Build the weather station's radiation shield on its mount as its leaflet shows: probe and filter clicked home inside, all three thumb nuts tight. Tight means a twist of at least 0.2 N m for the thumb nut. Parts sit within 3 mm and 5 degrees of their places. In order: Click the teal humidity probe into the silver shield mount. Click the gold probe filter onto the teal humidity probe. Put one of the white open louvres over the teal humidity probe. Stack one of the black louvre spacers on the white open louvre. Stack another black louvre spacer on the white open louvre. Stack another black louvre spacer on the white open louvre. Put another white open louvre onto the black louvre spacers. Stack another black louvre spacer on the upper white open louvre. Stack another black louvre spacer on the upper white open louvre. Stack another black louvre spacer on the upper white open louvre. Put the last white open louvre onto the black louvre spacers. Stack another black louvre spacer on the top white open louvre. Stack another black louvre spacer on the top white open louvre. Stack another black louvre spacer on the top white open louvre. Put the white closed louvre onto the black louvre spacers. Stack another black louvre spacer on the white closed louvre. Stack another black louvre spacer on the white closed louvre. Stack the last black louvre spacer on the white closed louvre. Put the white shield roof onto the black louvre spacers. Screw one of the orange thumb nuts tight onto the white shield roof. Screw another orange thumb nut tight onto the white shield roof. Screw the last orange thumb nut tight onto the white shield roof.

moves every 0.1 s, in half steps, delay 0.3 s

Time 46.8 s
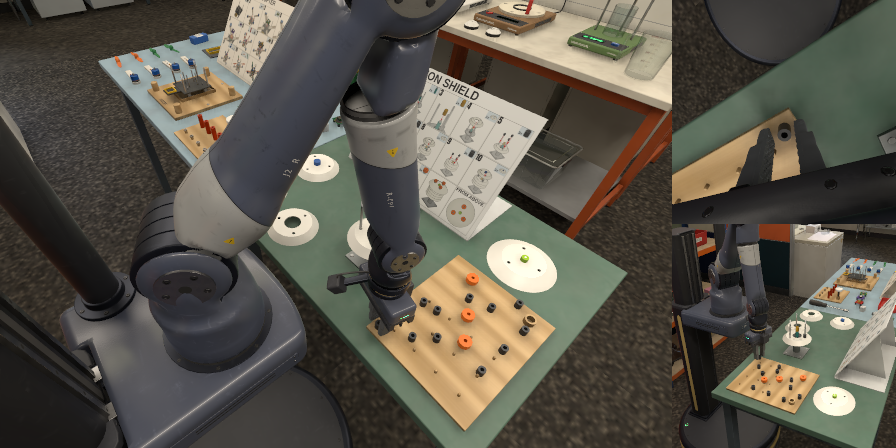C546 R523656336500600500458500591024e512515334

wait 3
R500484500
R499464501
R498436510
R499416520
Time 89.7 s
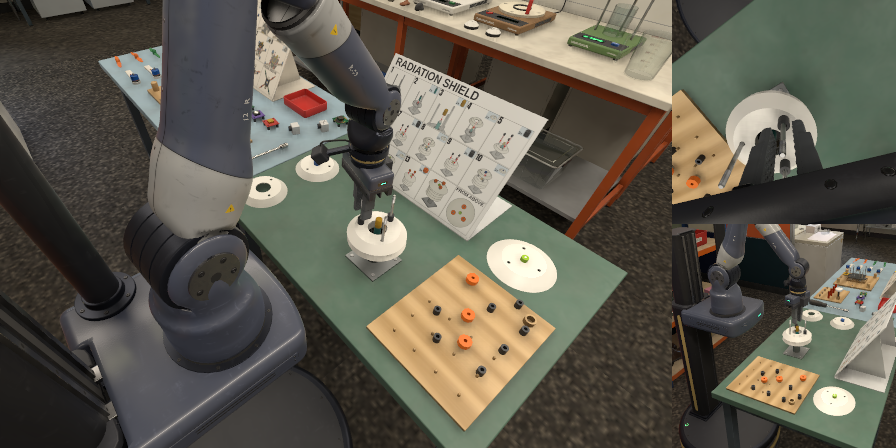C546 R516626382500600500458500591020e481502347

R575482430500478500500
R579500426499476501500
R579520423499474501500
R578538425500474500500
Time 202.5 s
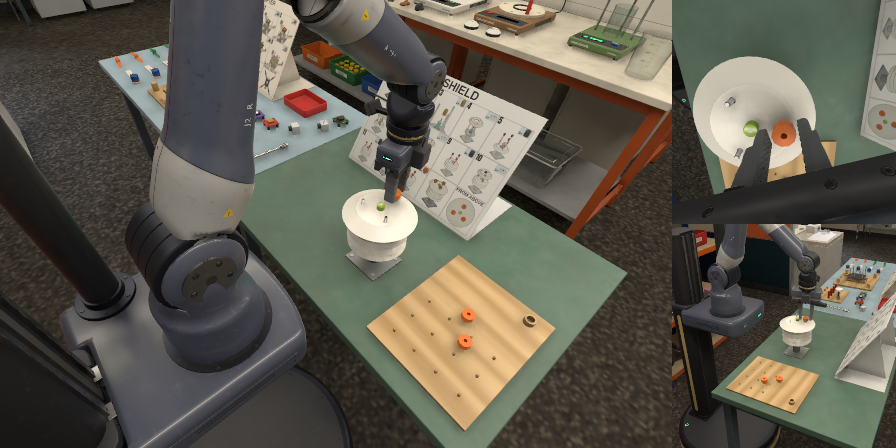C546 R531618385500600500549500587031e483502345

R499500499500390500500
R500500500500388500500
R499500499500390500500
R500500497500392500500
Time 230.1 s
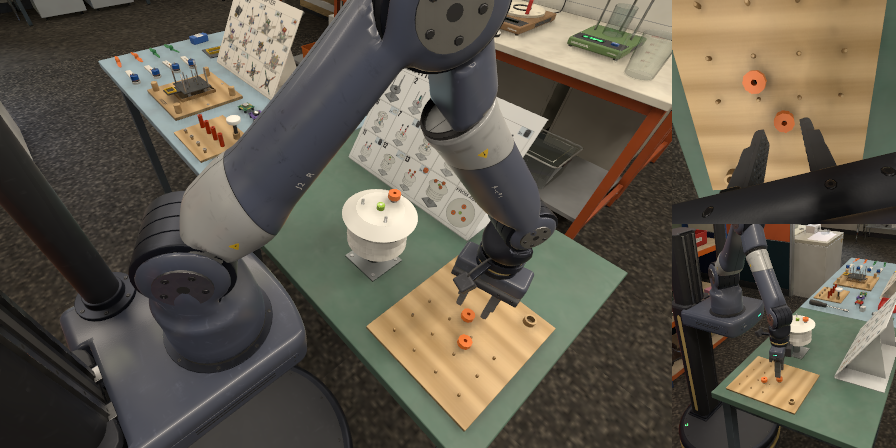C546 R566648340500600500421500562036e518520333

R499522499
R497518500
R499510501
hold
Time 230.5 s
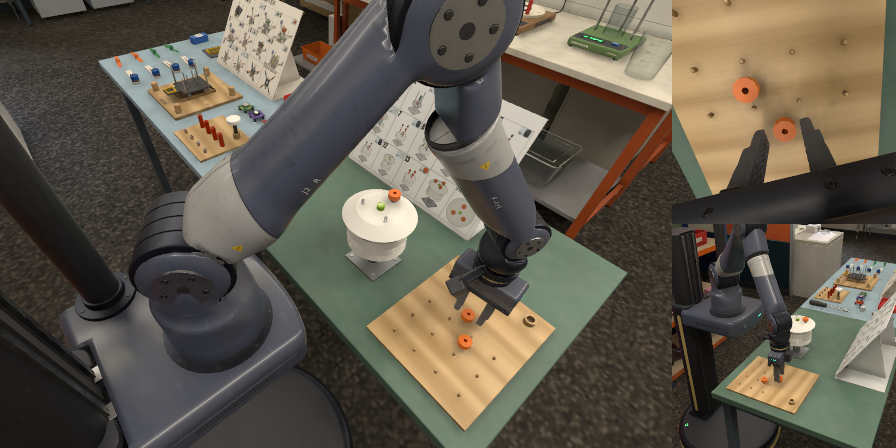C546 R566653340500600500428500569036e522523333

hold
R499498499500500500464
hold
hold
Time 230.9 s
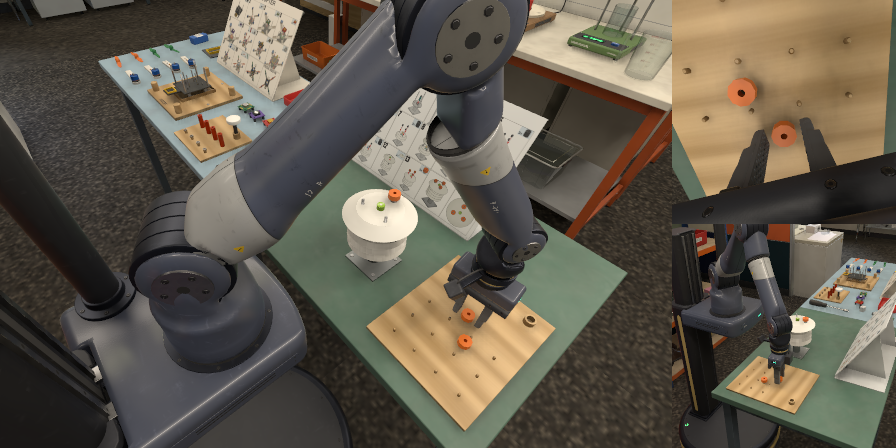C546 R566655340500600500428500569036e523525333

hold
hold
hold
hold
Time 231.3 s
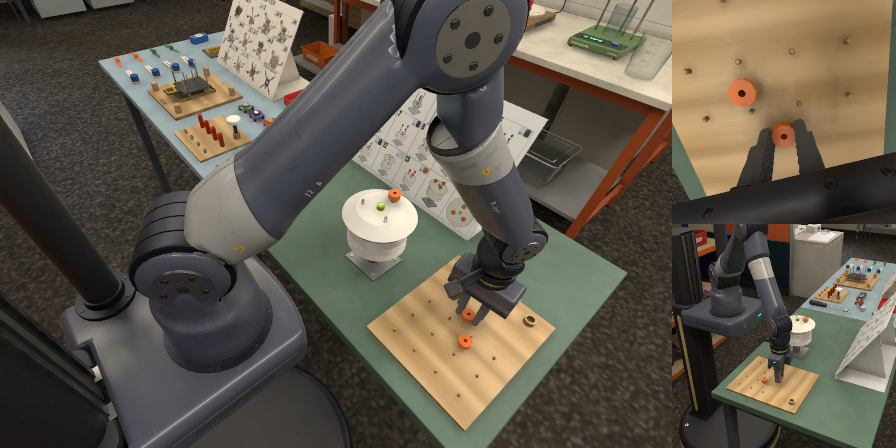C546 R566655340500600500428500569023e523525333

hold
R499482499
R497462500500498500500
R491442505500488500500
R482428516500472500500
R468422527500448500500
R456424538500428500500
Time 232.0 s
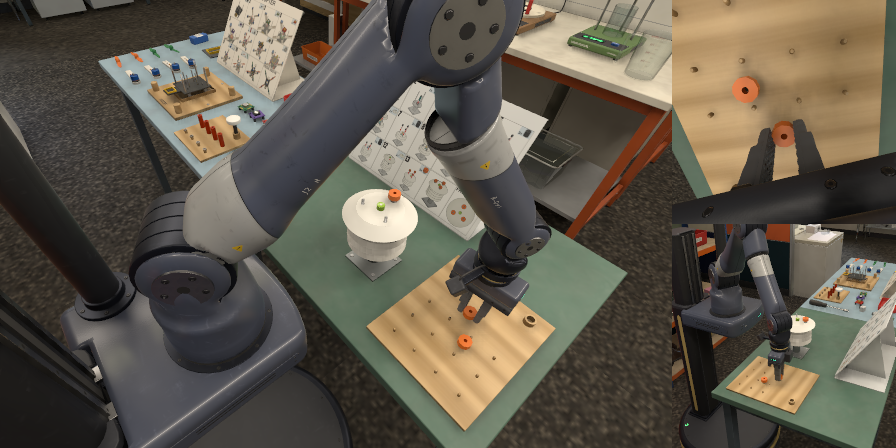C546 R566651340500600500428500569022e521522333

R450426544501420501500
R449426545501418501500
R449424545501416501500
R452426545500416500500
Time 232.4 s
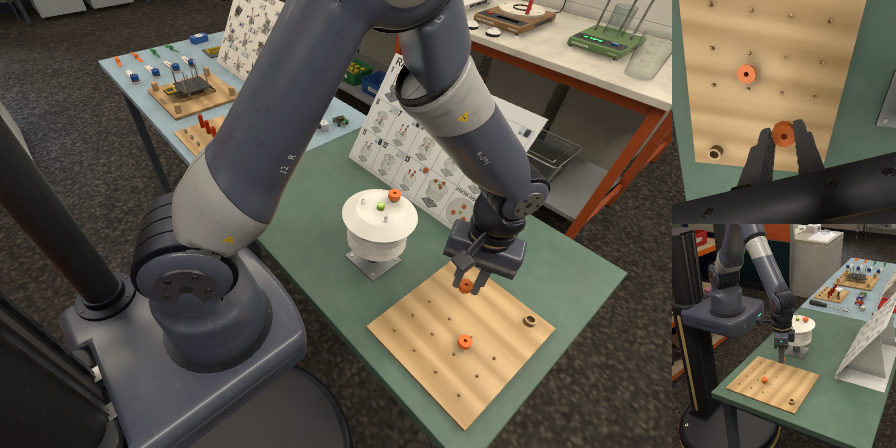C546 R560635346501600500408501539022e508512334

R450436544500418500500
R448448544500418503500
R439458549500418503500
R430466554501418501500
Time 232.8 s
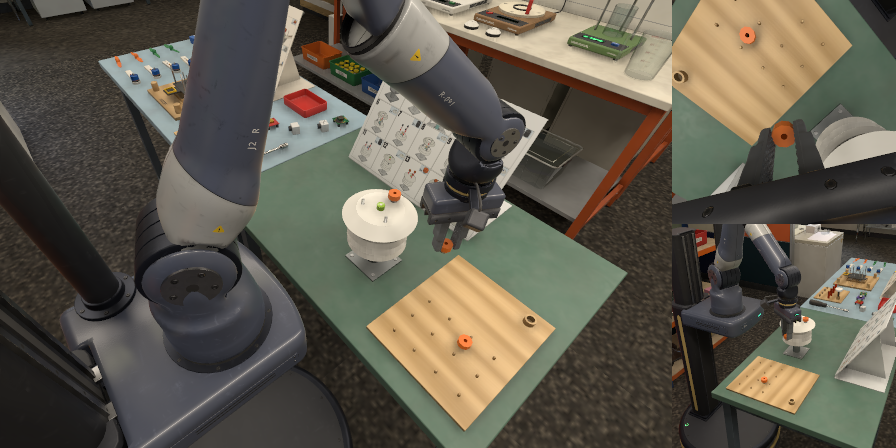C546 R549619356501600500403501476022e491503335

R424480557501418501500
R420492558501418501500
R425498554501424501500
R433500549501432501500
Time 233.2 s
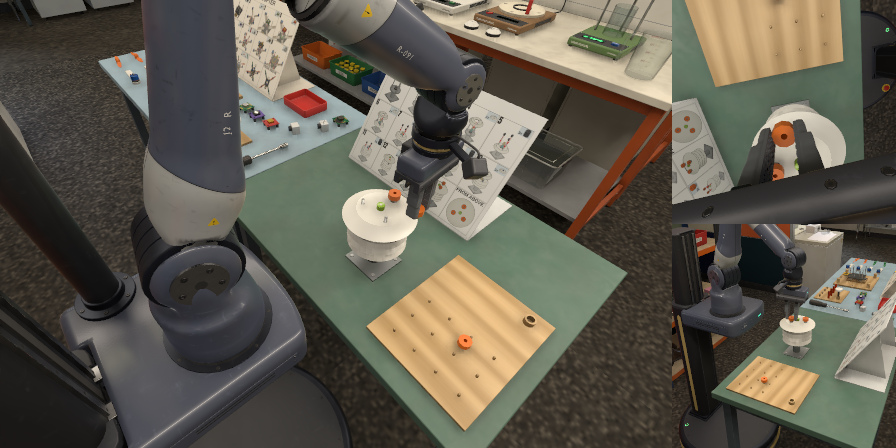C546 R536609367500600499435500424022e478499335

R451500535501450501500
R471500522501468501500
R487500509501486501500
hold
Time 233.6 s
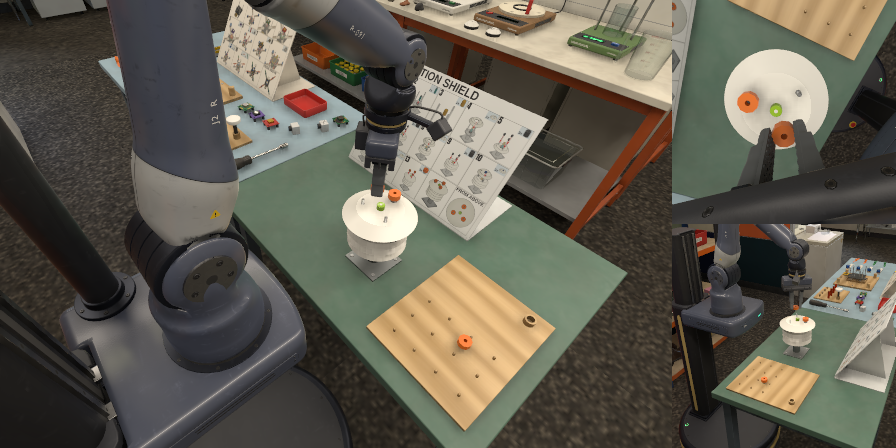C546 R519608379500600499487499401022e471497335

hold
hold
hold
hold
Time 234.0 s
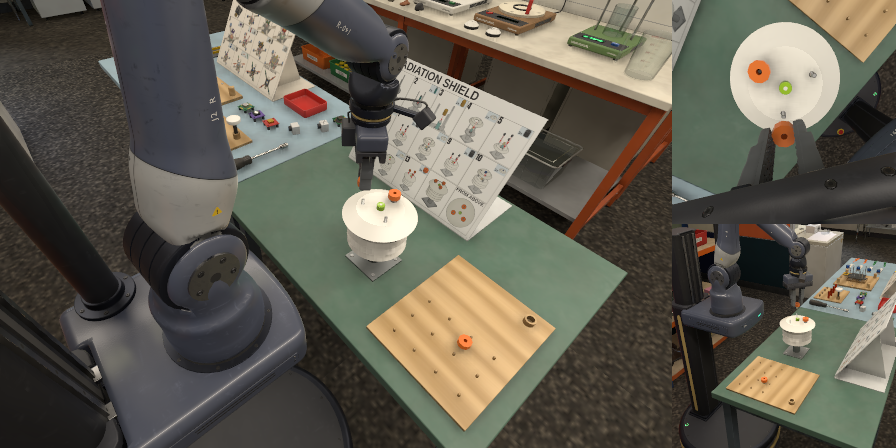C546 R515609382500600500501500400022e469497336

R501500499
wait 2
R500512500
R500524500501500499500
R500528497
R500526497
R500520500
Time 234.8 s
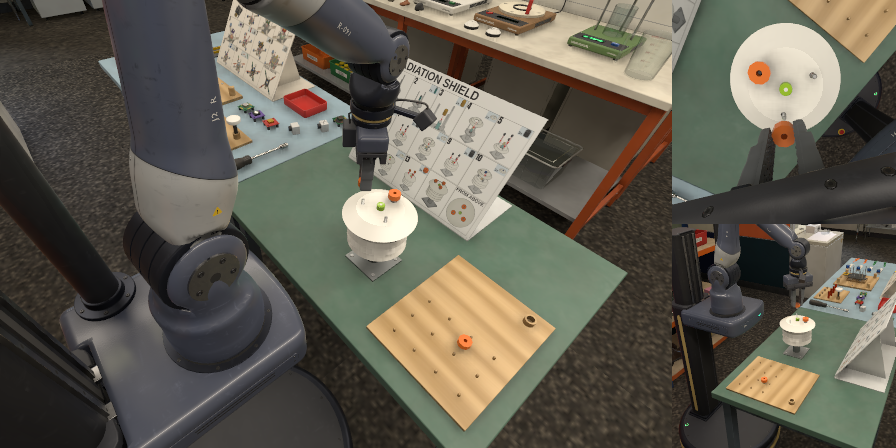C546 R515610382500600500501500400022e470497336

R500516500
R499514499
R499512499
R501508499
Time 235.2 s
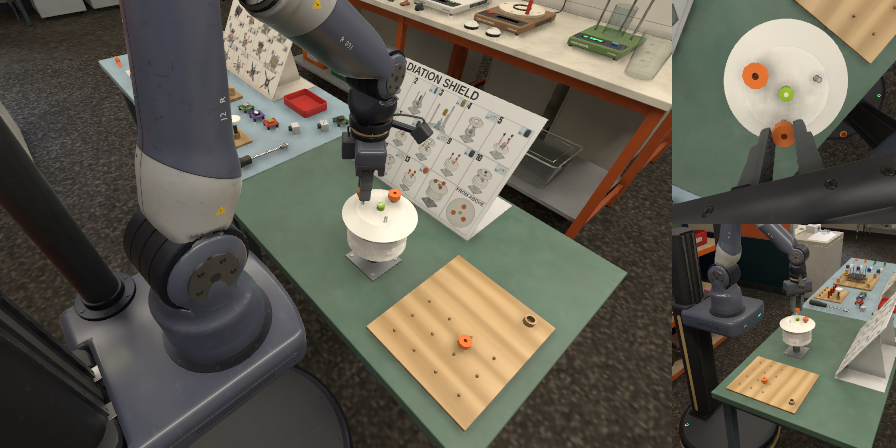C546 R515615382500600500501500400022e473498339

R500504500
hold
hold
R500504500500544500500
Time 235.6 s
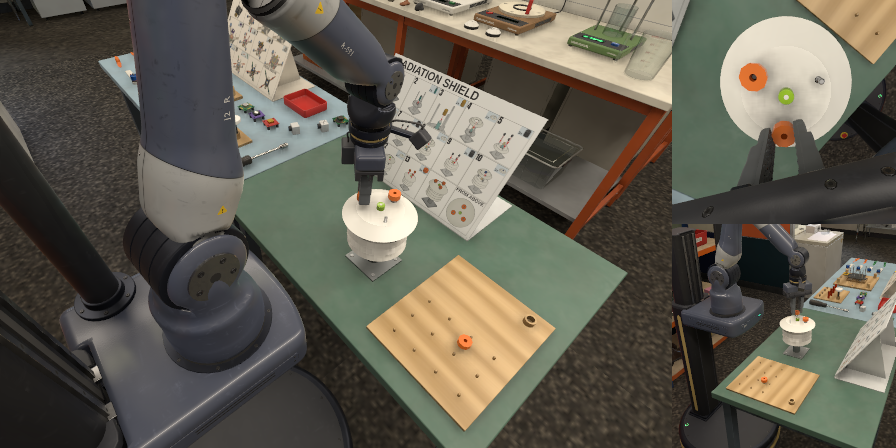C546 R515617382501600500501500400022e474499340

R500504500500588500500
R500504500500606500500
R500504500501606499500
R500504500501606499500
R500504500500606500500
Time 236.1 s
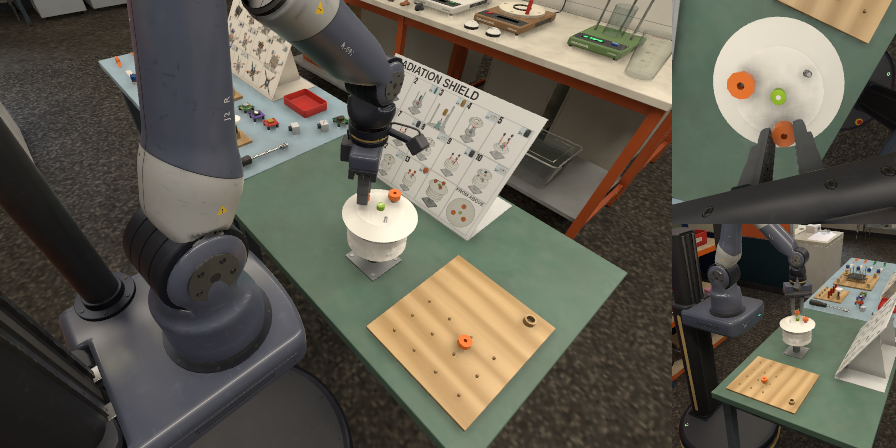C546 R515617382501600500470500405022e474499340

R500504500500610500500
R500504500500608500500
R500504500501608499500
R500504500501608499500
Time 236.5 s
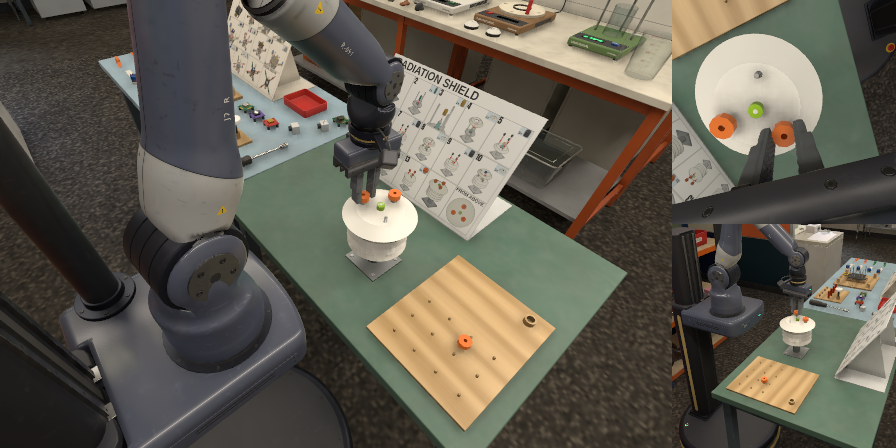C546 R515617382501600500411501455022e474499340

R500504500500606500500
R501504501500606500500
R501504501501608499500
R501504501501608499500
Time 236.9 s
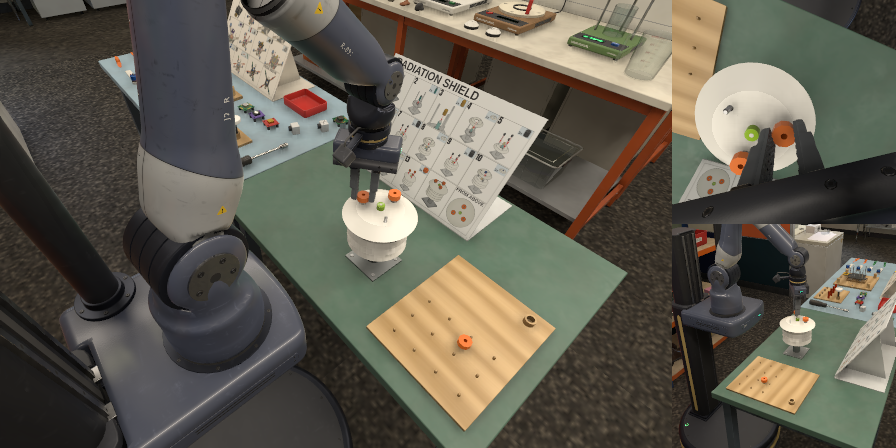C546 R515618382501600500406501533022e474499340

R503504500501606499500
R503504500501608499500
R503504500501606499500
R501504499501606499500
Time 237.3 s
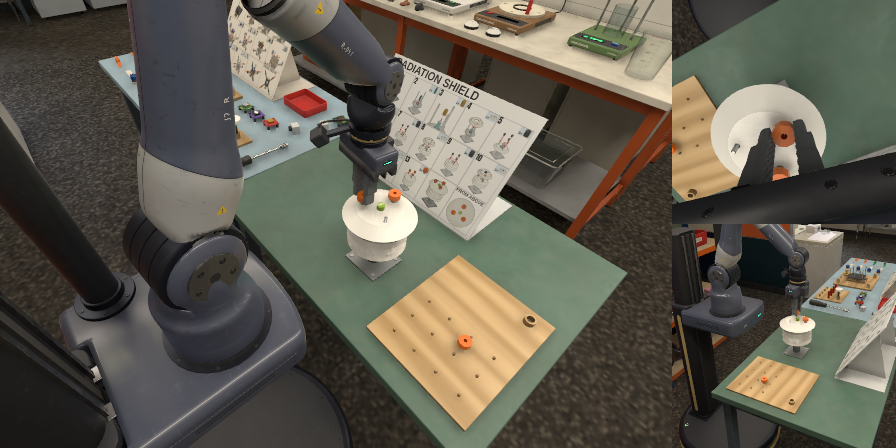C546 R515618382500600500457500590022e474499340

R501504499501608499500
R501504499501608499500
R501504499501608499500
R501504499500608500500
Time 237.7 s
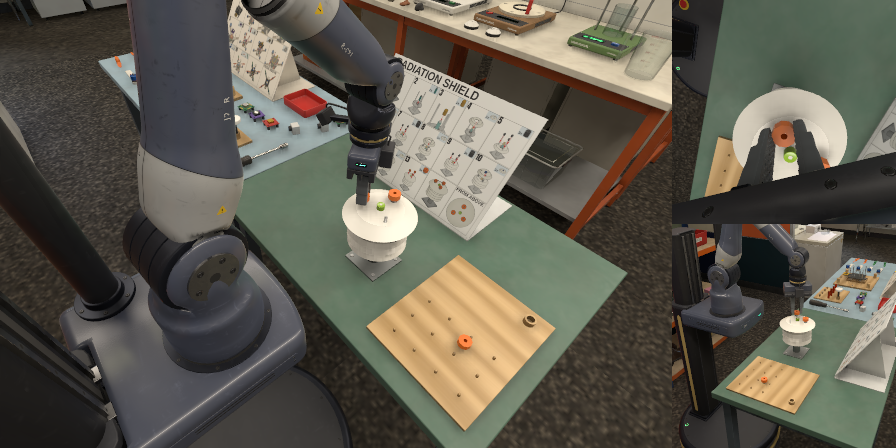C546 R515618382500600500534500594022e474499340

R501504499500606500500
R501504499501606499500
R501504499501608499500
R501504499500600500500
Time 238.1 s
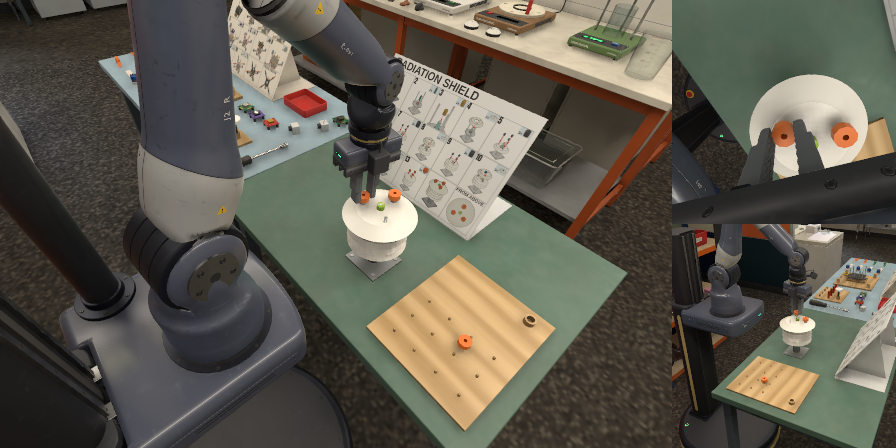C546 R515618382500600501587499549022e474499340

R501504499500564500500
hold
hold
hold
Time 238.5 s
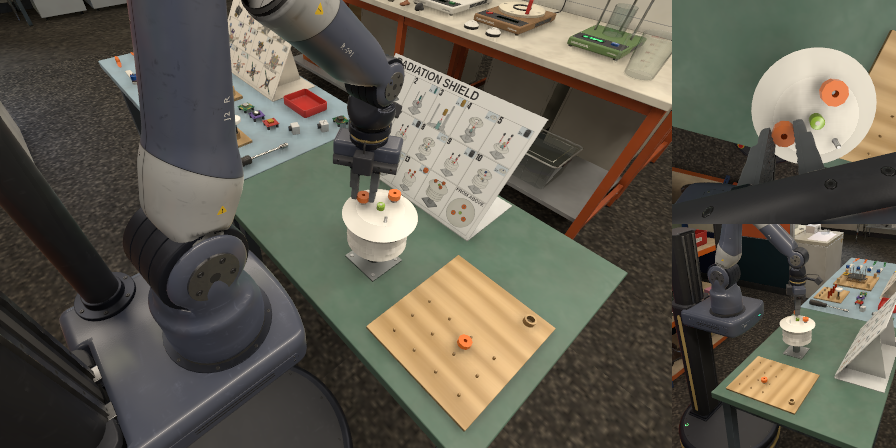C546 R515618382500600501594500465022e474499340

R501500499
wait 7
R501500499500500500510
R501500499500500500509
hold
hold
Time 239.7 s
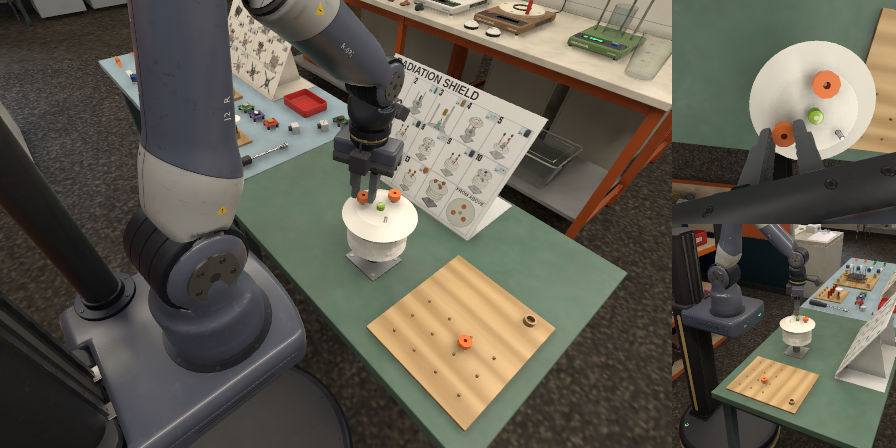C546 R515618382500600501590500456022e474499340

R499500499500490500500
R499500499500450500500
R499502499500410500500
R500502500500392500500
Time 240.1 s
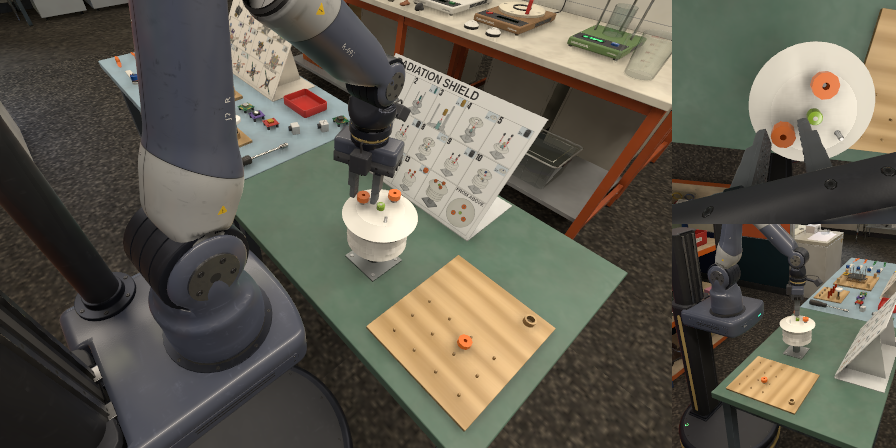C546 R516618382500600501590500456031e474499340

R500500500500390500500
R500498497500390500500
R500500497500390500500
R500500497500388500500
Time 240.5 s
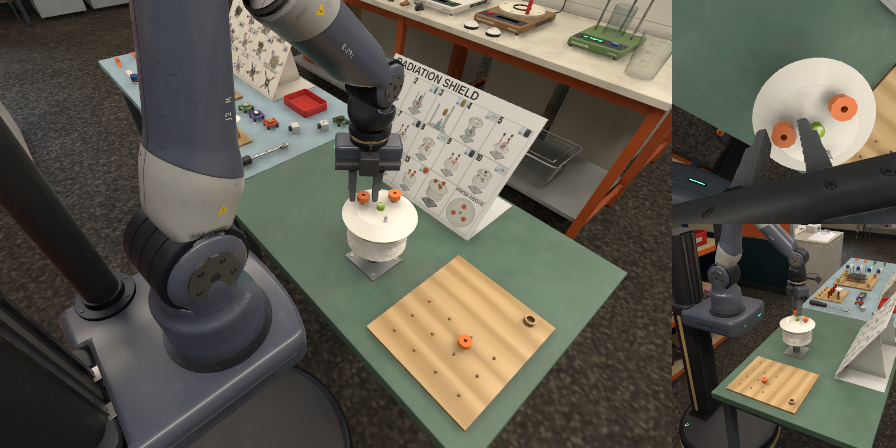C546 R515618382500600500599500511031e474499341

R500500500500388500500
R500498500500390500500
R500498500500388500500
R500498497500390500500
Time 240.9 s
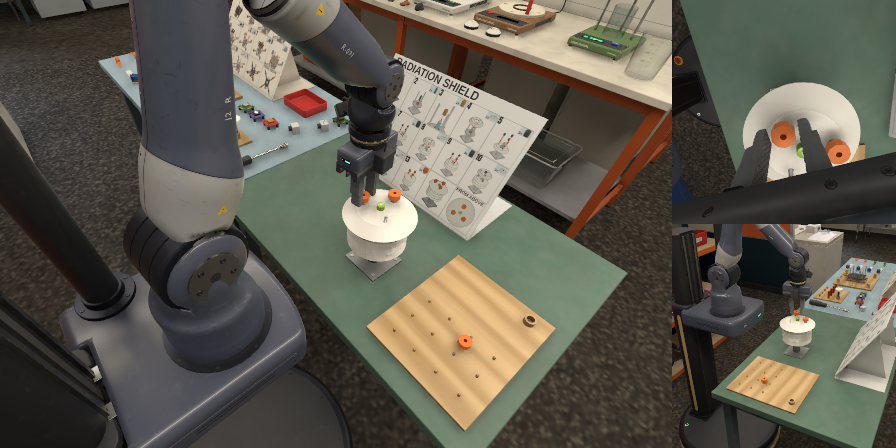C546 R516618382501600500567499574031e474499340

R500500497500390500500
R500500500499392501500
R500500500499390501500
R500498497500388500500
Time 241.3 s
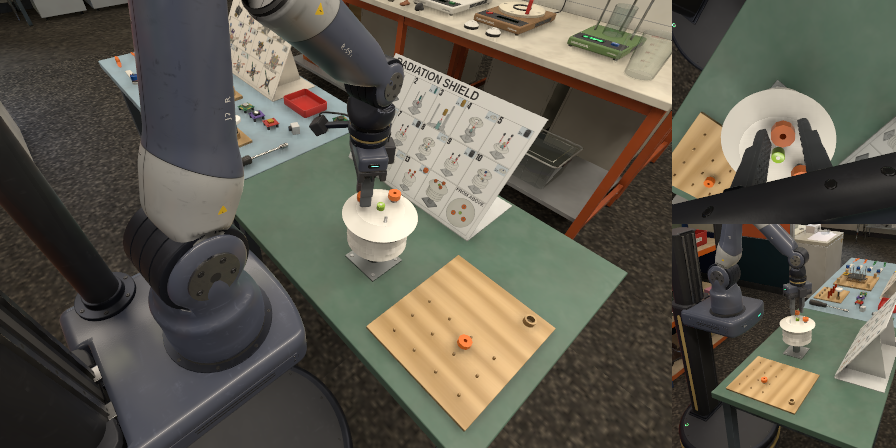C546 R515618382501600501479499598031e474499340

R500498497500390500500
R499500499500390500500
R500500500500390500500
R501498499500390500500
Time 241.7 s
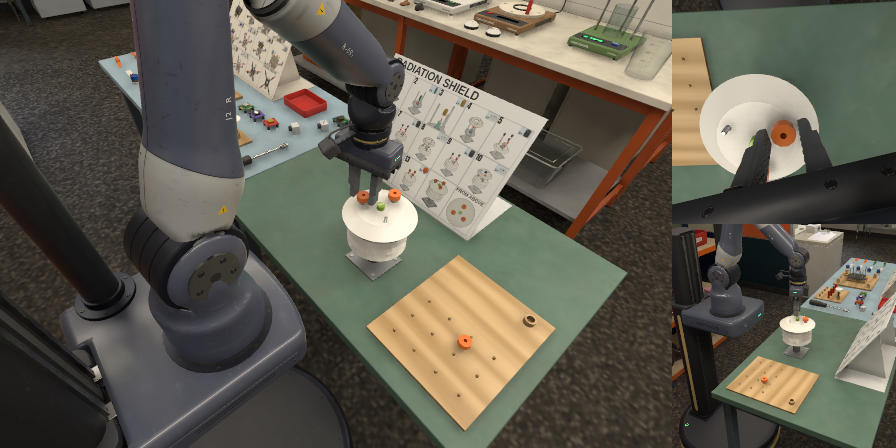C546 R515618382500600500414500550031e474499340

R501498499500392500500
R499500499500390500500
R499500499500388500500
R500498497500390500500
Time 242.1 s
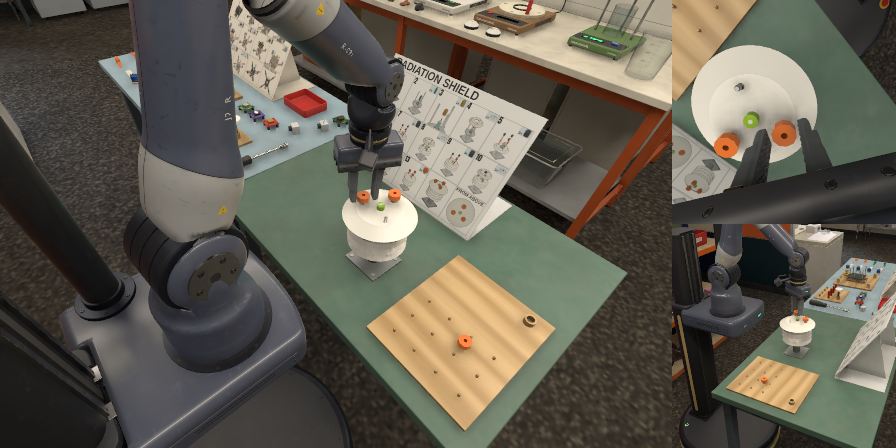C546 R516618382500600500405500470031e474499340

R501498499500390500500
R500500500500390500500
R500500500500398500500
R500500497500442500500
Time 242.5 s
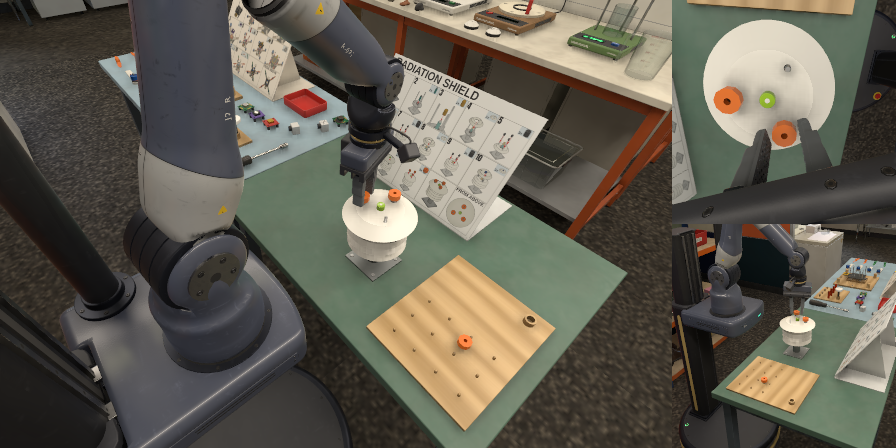C546 R515618382500600500458500409031e474499340

R500500497500482500500
hold
R500498500500500500487
hold
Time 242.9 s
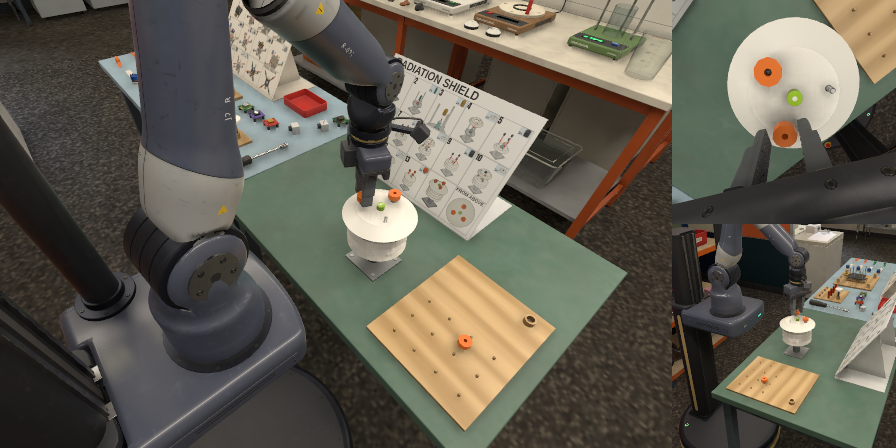C546 R515618382501600500524500403031e474499340

hold
hold
R500500500500512500500
R500500500501552499500
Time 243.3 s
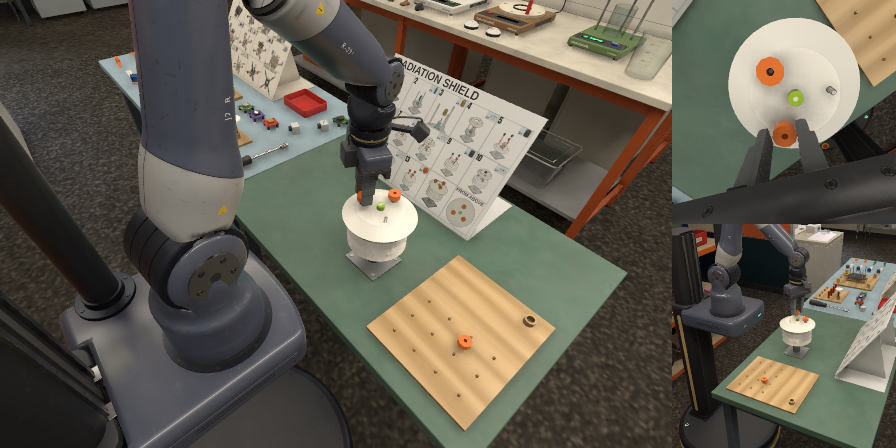C546 R515618382501600500526500403024e474499340

R500500500501590499500
R500500500500608500500
R500500500501610501500
R500500500501610499500
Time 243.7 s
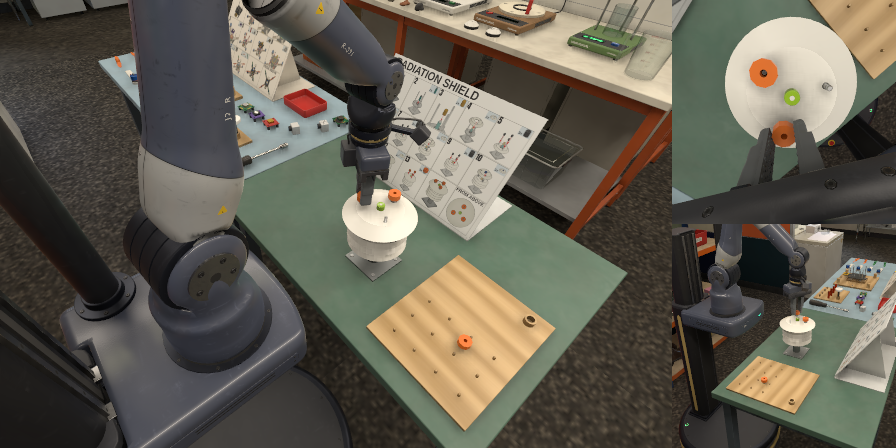C546 R515618382501600500509500400023e474499340

R500500500501612499500
R500500500500610500500
R500500500501612501500
R500500500500612500500
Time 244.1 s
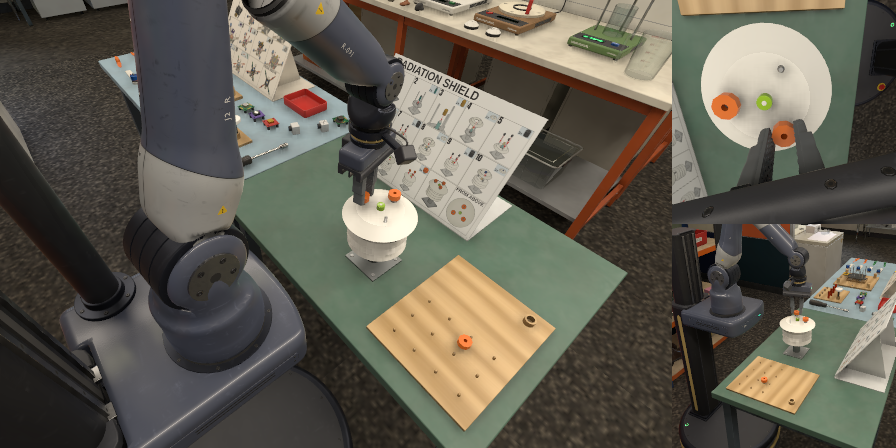C546 R515618382501600500433501426023e474499340

R500500500500608500500
R500500500501608499500
R500500500501612499500
R500500500501610499500
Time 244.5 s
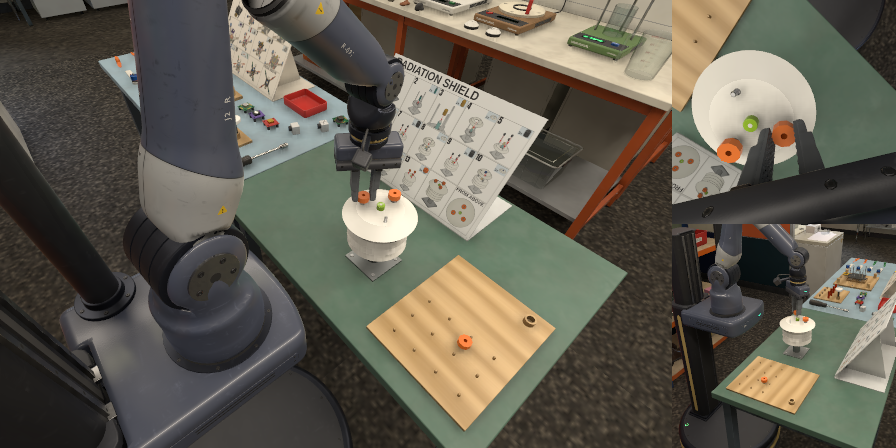C546 R515618382500600500400500500023e474499340

R500500500500612500500
R500500500500612500500
R500500500501610499500
R500500500501610499500
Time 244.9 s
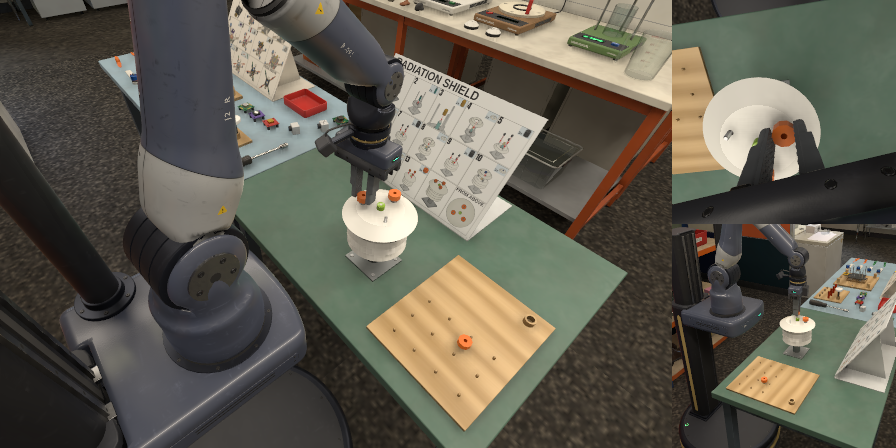C546 R515618382501600500432500573023e474499340

R500500500503612500500
R500500500503610500500
R500500500500612500500
R500500500500610500500
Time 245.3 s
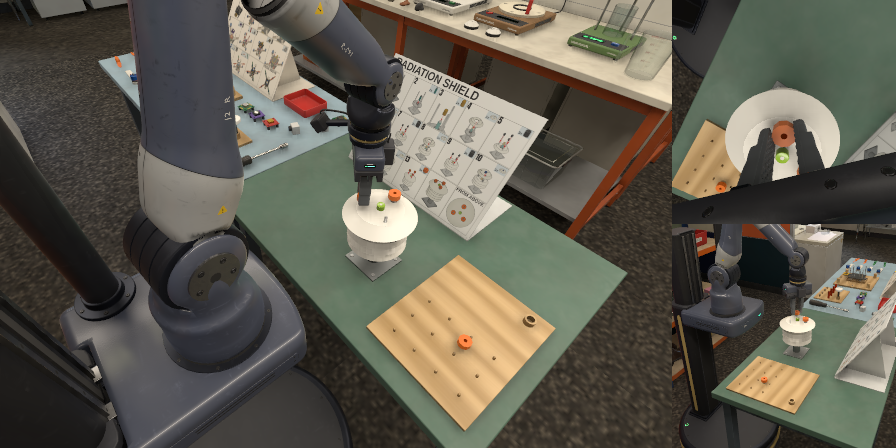C546 R515618382501600500510500600023e474499340

R500500500500610500500
R500500500501608499500
R500500500501612499500
R500500500501612499500
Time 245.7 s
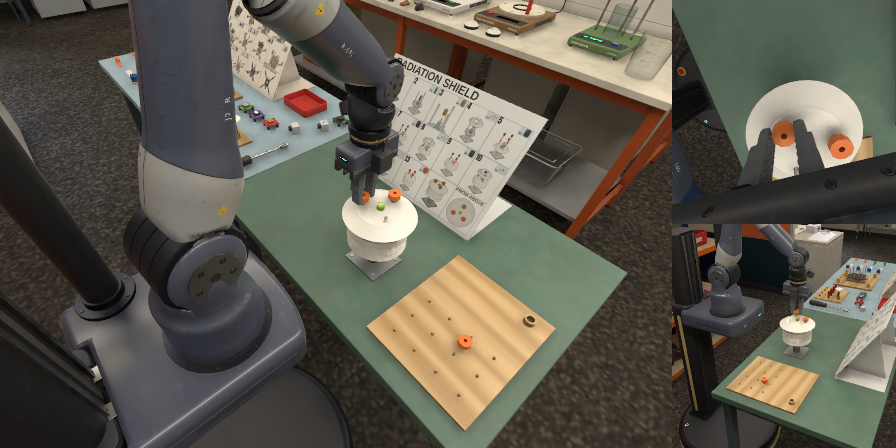C546 R515618382500600500581500559023e474499340

R500500500500600500500
R500500500500558500500
R500500500500520500500
hold
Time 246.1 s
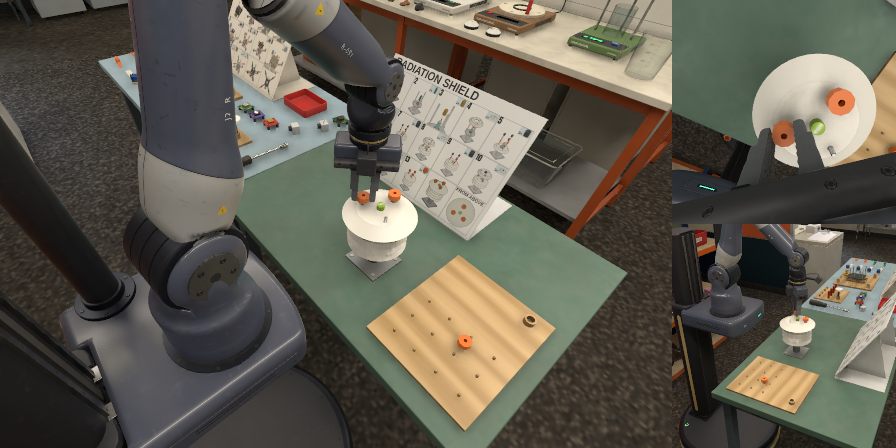C546 R515618382501600501598500480023e474499340

hold
R500500500500498500510
R500500500500498500508
hold
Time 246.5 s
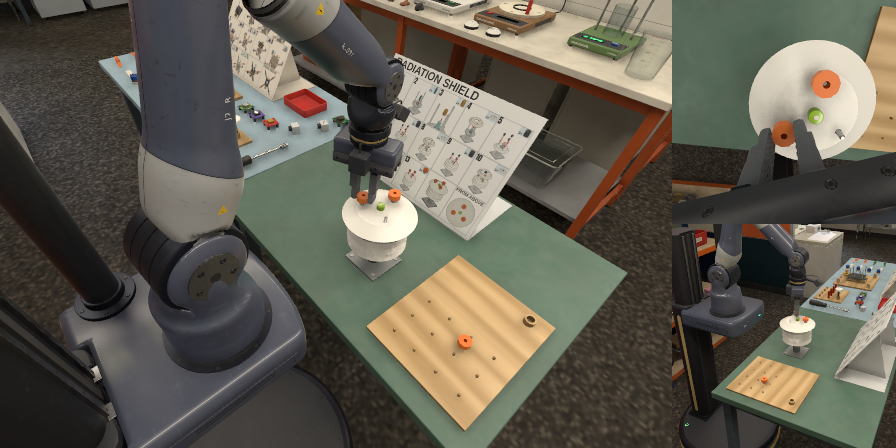C546 R515618382500600500589500455023e474499340

hold
R500498497500490500500
R500498497500450500500
R500500497500410500500
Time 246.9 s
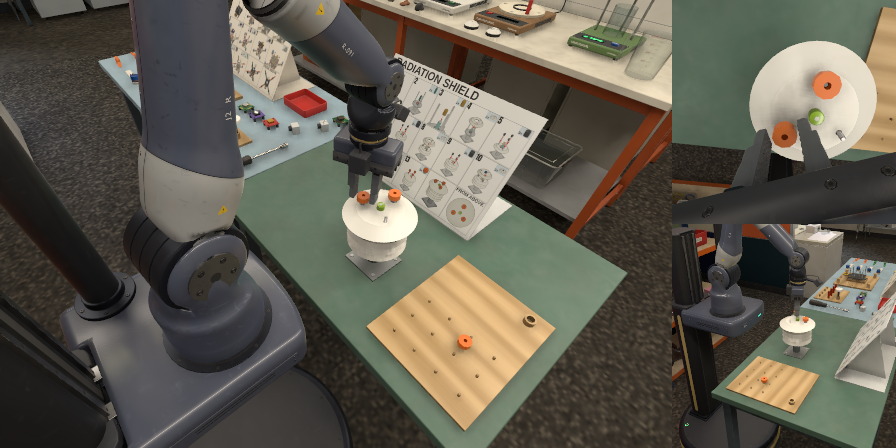C546 R515618382500600500590500456031e474499341

R500500500500392500500
R500500500500388500500
R500500497500390500500
R500500497500390500500
